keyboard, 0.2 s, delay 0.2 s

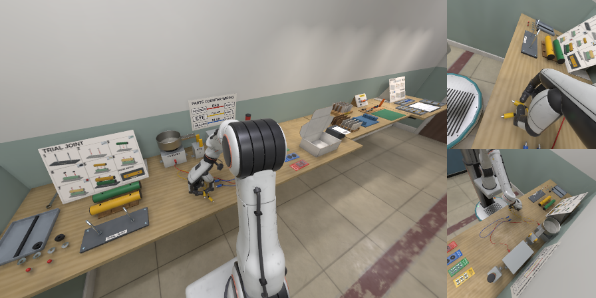R -100 662 484, 21 97 -13, -96 18 -19, 0, tips 25 52 154, 26 80 156, 9 64 89, -14 62 79, -31 59 72. Base. Camera 707, 0 60 80, 100 0 0

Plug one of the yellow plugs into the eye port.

> a1 r3 w9 i1 e8 j2
